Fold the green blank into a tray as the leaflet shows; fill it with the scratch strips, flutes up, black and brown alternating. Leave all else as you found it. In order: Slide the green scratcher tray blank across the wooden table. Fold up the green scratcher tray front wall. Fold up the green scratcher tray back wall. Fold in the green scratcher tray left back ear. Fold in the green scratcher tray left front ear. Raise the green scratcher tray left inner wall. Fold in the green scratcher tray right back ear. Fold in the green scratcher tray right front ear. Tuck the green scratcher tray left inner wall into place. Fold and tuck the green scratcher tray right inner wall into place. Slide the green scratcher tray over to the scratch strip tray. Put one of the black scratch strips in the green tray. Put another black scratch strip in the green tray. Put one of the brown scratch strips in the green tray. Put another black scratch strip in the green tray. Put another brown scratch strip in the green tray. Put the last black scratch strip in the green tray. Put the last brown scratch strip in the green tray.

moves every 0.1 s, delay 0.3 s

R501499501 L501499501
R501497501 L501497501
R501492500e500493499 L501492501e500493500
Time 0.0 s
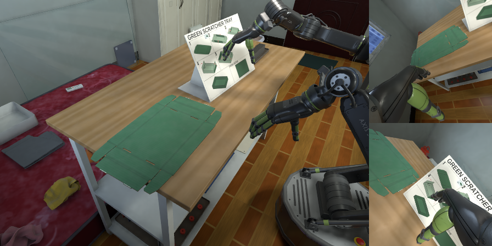C539 R558605491499600500403499526096t515488623i521606624m504606625r487607622l472604602e636586531 L568616383501600500597499475096t515512623i521394624m504394625r487393622l472396602e626610326

R502486500e500487500 L501485500e501486499
R502480501e500481500 L501479500e500481500
R501476501e500479499 L502475501e498480502
R501473501e499477498 L502474501e498479502
R501475500e499477499 L501475500e499478501
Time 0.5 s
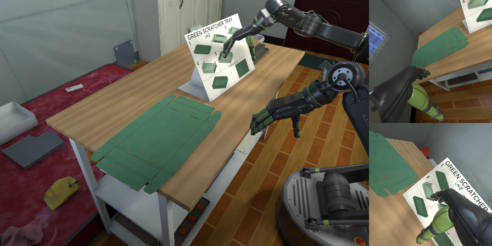C539 R558600491499600501403499526096t515488623i521606624m504606625r487607622l472604602e636583531 L568611383501600500597499475096t515512623i521394624m504394625r487393622l472396602e626607326

R501476500e500477499 L501476500e500477500
R501478501e500479500 L501477501e500479500
R502479501e500480500 L501478501e500479500
R502479501e500480500 L501479501e500480500
R501480501e500480500 L502480500e501481500
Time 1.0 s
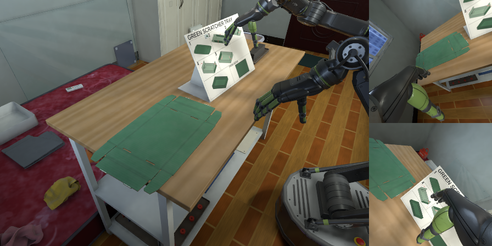C539 R558587491499600501403499526096t515488623i521606624m504606625r487607622l472604602e636570531 L568598383501600500597499475096t515512623i521394624m504394625r487393622l472396602e625595326

R501477501e500479499 L502478500e500479500
R502480501e500481499 L501479501e500480500
R502483500e499484500 L501482501e500483500
R501481501e499482500 L501481501e501482500
R501480501e500480500 L501480501e502479499
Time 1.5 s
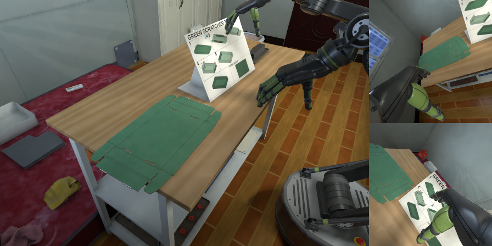C539 R557576491499600501403499526096t515488623i521606624m504606625r487607622l472604602e637559531 L568587383501600500597499475096t515512623i521394624m504394625r487393622l472396602e625584326

R502485501e500484501 L502485501e503482498
R502493500 L502492501e502491498
hold
hold
hold
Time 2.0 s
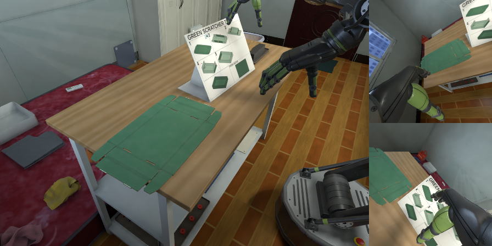C539 R558567491499600501403499526096t515488623i521606624m504606625r487607622l472604602e637549531 L568578383501600500597499475096t515512623i521394624m504394625r487393622l472396602e626573326

hold
hold
B501503499
B504510497
B509519494
B514529491
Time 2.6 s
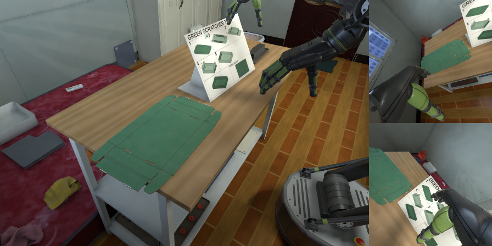C539 R558568491499600501403499526096t515488623i521606624m504606625r487607622l472604602e636549531 L568578383501600500597499475096t515512623i521394624m504394625r487393622l472396602e626573326

B518538488
B520545486
B523550485
B525554484
R502498501 L502498500 B526556483
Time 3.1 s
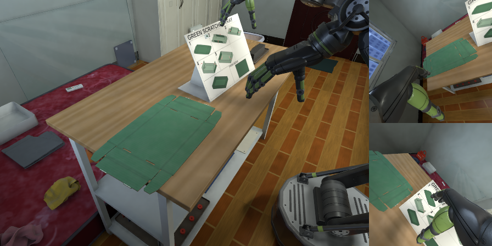C539 R549568484499600500404499529096t515488623i521606624m504606625r487607622l472604602e630549522 L556578376501600500596499471096t515512623i521394624m504394625r487393622l472396602e614573317

B526557482
B525555482
B524553483
B522548485
B519541488
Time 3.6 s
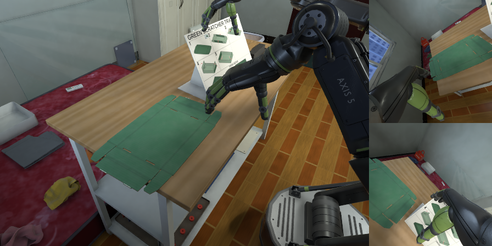C539 R531568468500600501406499535096t515488623i521606624m504606625r487607622l472604602e615549502 L531578359501600500594499465096t515512623i521394624m504394625r487393622l472396602e586573298

B516534490
B512526492
B507516495
B503507498
B502505498
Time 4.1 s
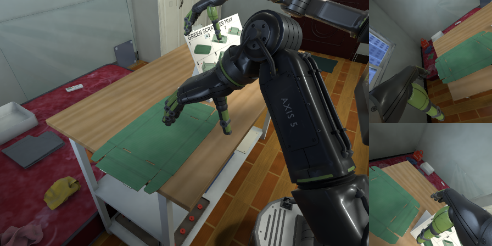C539 R516568457500600501408499539096t515488623i521606624m504606625r487607622l472604602e601549487 L510578349501600500592499461096t515512623i521394624m504394625r487393622l472396602e561573284

B503512496
B506522493
B509532491
B512540489
R498499496 B514546487
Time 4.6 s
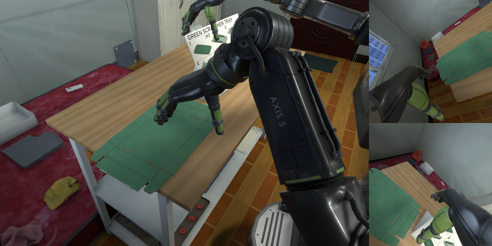C539 R514567456499600500409499541096t515488623i521606624m504606625r487607622l472604602e598549482 L507577348500600499591499459096t515512623i521394624m504394625r487393622l472396602e555573281

B516551485
B517554483
B517556483
B517557483
B517556484
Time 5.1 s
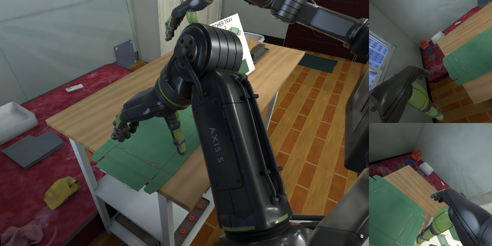C539 R500567442500600501411499545096t515488623i521606624m504606625r487607622l472604602e586549466 L488578334501600500589499455096t515512623i521394624m504394625r487393622l472396602e535573267

B516553484
B515549486
B513544487
B511537489
B509528491
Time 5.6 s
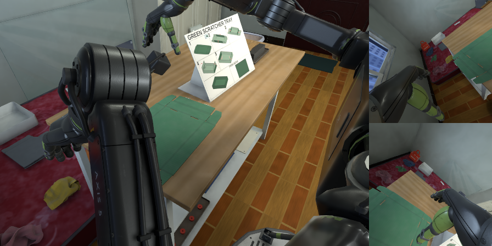C539 R483567427500600501414499551096t515488623i521606624m504606625r487607622l472604602e571549446 L464579320501600500586499450096t515512623i521394624m504394625r487393622l472396602e507573251

B506519495
B503511497
hold
hold
hold
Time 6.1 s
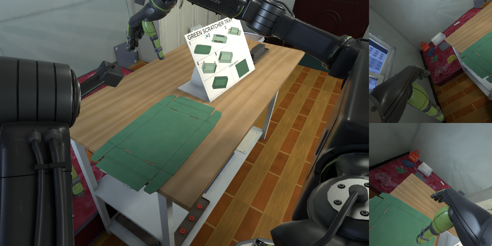C539 R473568420500600501415499553096t515488623i521606624m504606625r487607622l472604602e561549435 L451578314501600500585499447096t515512623i521394624m504394625r487393622l472396602e489573242

hold
hold
hold
hold
hold
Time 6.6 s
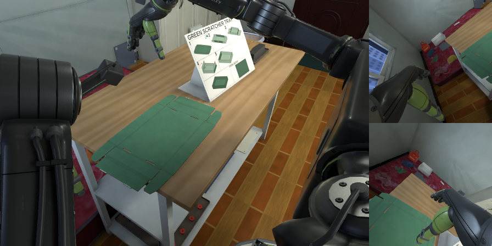C539 R473567420500600501416499554096t515488623i521606624m504606625r487607622l472604602e561549434 L451578314501600499585499447096t515512623i521394624m504394625r487393622l472396602e489573241

hold
L502500501500501500500
L502502503500502500500
L504505506500505500500
R501499500 L507508510501508499500e500509502
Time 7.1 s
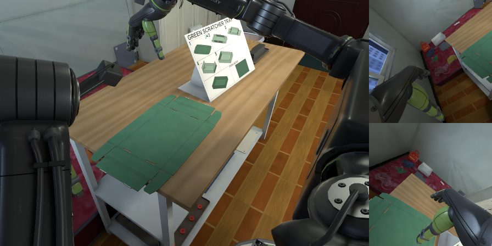C539 R473567420500600501416499554096t515488623i521606624m504606625r487607622l472604602e560549434 L451578314501600500584499447096t515512623i521394624m504394625r487393622l472396602e489573241

L509510512502510499500e500513504
L510513514502512499500e500515506
L512516517503514499500e501517506
L514518518504515499500e503519504
L516519518505516499500e504521505
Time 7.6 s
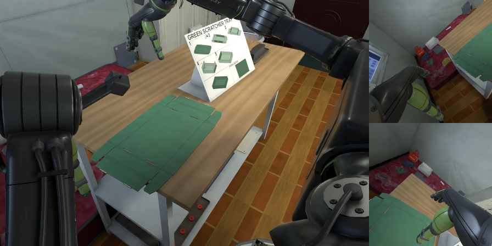C539 R473567420500600501416499554096t515488623i521606624m504606625r487607622l472604602e560549434 L453583318502600501577499436096t515512623i521394624m504394625r487393622l472396602e489576242

L518520519506517499500e506525504
L520521519508517499500e509527503
L521521517509517499500e512528502
L521521515511516499500e515530501
L521520513512514500500e518531499
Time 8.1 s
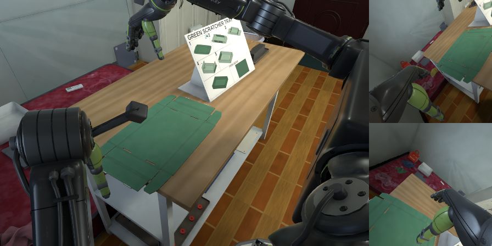C539 R473567420500600501416499554096t515488623i521606624m504606625r487607622l472604602e560549434 L461594329506599509554505416096t515512623i521394624m504394625r487393622l472396602e491587244

L521519511513513501500e522531498
L519518508514511501500e526529496
L517517504515508501500e530528494
L515516500515505502500e532527492
L513514497514502503500e534524491
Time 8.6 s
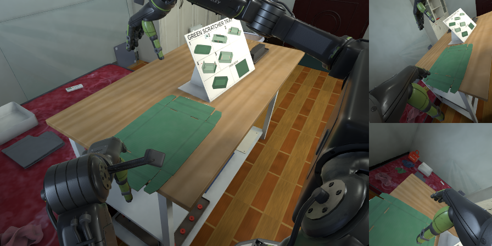C539 R473567420500600501416499553096t515488623i521606624m504606625r487607622l472604602e560549434 L472605338511595529528525407096t515512623i521394624m504394625r487393622l472396602e500603244

L510513494513500504500e536520491
L508513490512498505500e538516490
L505513487510495505500e538512488
L504512484508494505500e538509488
L503512482507493505500e537505489
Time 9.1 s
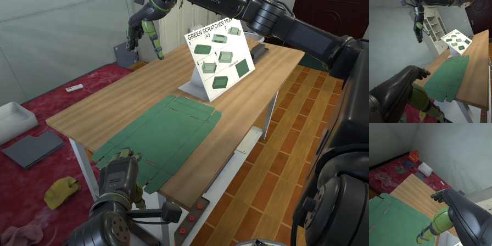C539 R473567420500600501416499553096t515488623i521606624m504606625r487607622l472604602e560549434 L479613337507585553520551416096t515512623i521394624m504394625r487393622l472396602e518617240

L501512480505492505500e536502488
L500510479503491505500e533500489
L500509478502491505500e531498490
L500508479501492505500e528496491
L500507481500493505500e524495492
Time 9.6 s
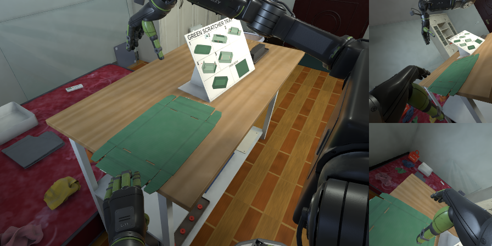C539 R473567420500600501416499554096t515488623i521606624m504606625r487607622l472604602e560549434 L479620328492576564525564427096t515512623i521394624m504394625r487393622l472396602e540621234

L500506483499494504500e520494493
L501505485499495503500e517495494
L501503488499496502500e513496496
L501502492499497502500e509497497
hold
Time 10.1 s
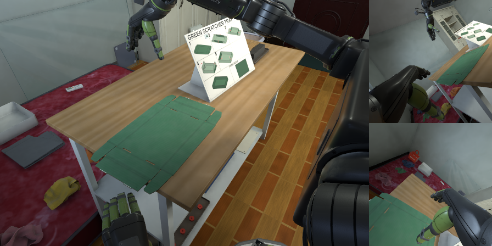C539 R473567420500600501416499554096t515488623i521606624m504606625r487607622l472604602e560549434 L478624318476574563529567432096t515512623i521394624m504394625r487393622l472396602e554619229

L501499500500499500500
L501499500
hold
hold
hold
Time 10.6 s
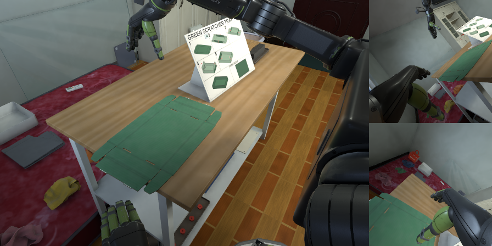C539 R473567420500600501416499554096t515488623i521606624m504606625r487607622l472604602e560549434 L478625315472574561531567433096t515512623i521394624m504394625r487393622l472396602e559618228

hold
L502498501
hold
L502498501
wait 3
Rt509505502i500504498m500501500
Rt540530500i501512494m500511498r500505499l500501499
Rt559560485i504528483m500527493r498515494l497504497
Rt549585465i505536474m500535486r497524488l493512491
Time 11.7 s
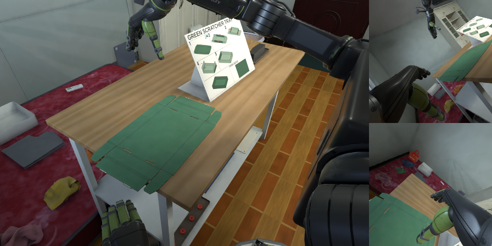C539 R473567420500600501416499554096t515488623i521606624m504606625r487607622l472604602e560549434 L478625315472574561531567433096t515512623i521394624m504394625r487393622l472396602e559618228

Rt508589452i505530476m501530483r496527484l489518485
Rt483562463i503514486r497518488l491516485
Ri501504495m500510491r498510492l494510488
Rt488509495i500501498m500506495r499505494l498503496
Rt494503499m500504496r499505494l499502497
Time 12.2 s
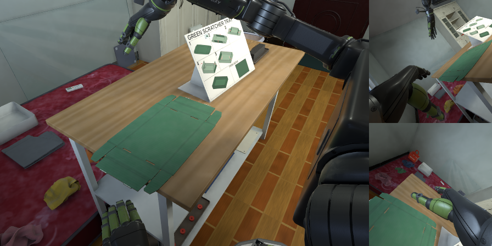C539 R473567420500600501416499554054t580571593i526639603m504641613r485630611l466614596e560549434 L478625315472574561531567433096t515512623i521394624m504394625r487393622l472396602e559618228

R502499500m500503497r500505494
R501501498498499501500
R499503494496498501500m500501499r500502498
R498504490494497502500t500501499
R496505486491497503500e502504502
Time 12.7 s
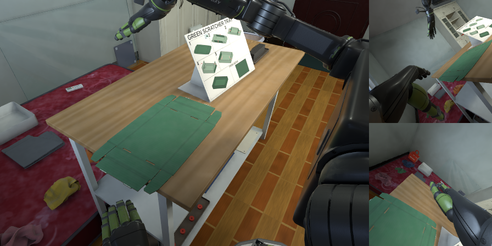C539 R473567420500600501416499554030t556603575i527643597m504652603r482643599l461621588e560549434 L478625315472574561531567433096t515512623i521394624m504394625r487393622l472396602e559618228

R496507482488496504500e504505504
R496507478485495505500e502508504
R496506473482495505500e503511504
R496504470480495506500e502510504
R496503467477495506500e504512505
